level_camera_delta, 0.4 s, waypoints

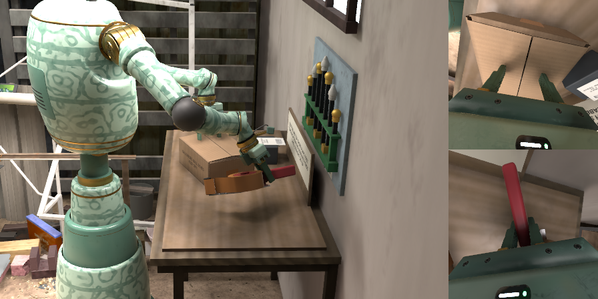R 160 775 1646, 52 85 -12, 36 -34 -87, 22. L -41 759 1977, 9 98 -19, 90 0 43, 70. Base. Camera 1693, 1 38 92, 100 -2 0

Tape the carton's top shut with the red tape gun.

R471415529494507444478 L500503499499500500499 B500500500
